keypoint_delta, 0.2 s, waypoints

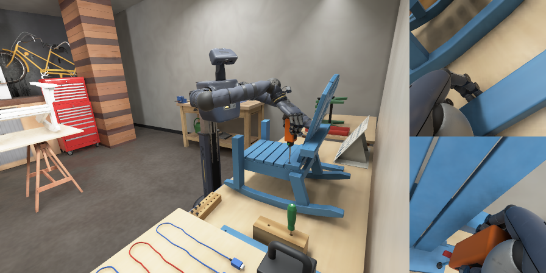R 376 275 877, -2 100 1, 57 2 -82, 37, tips 19 20 124, 20 71 125, 4 72 125, -13 66 123, -28 67 109. L 680 642 1286, 0 100 0, 64 0 77, 54, tips 15 -13 124, 24 -82 126, 6 -81 126, -10 -40 66, -22 -39 60. Base. Camera 664, -2 30 95, 100 7 0

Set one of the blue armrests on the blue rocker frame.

R501499500509499487490499512t500531491i500484496m500486495r501500500l500500500 L499500501490501486513501514t501475496i499513499m500512497r500500497l501500497 B500500500
